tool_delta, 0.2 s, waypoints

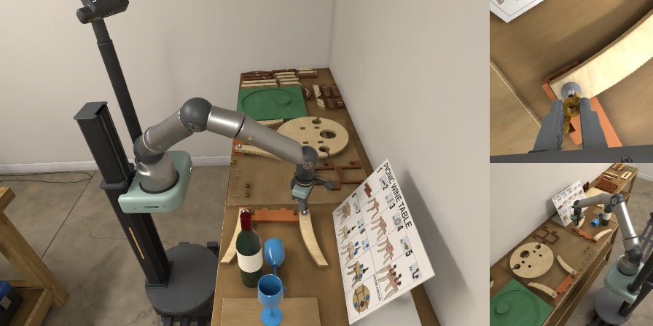R 146 852 811, 0 100 4, -48 4 -88, 16. Base. Camera 929, -5 62 78, 100 8 0

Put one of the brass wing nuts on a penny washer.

R504500503500501500484 B500500500
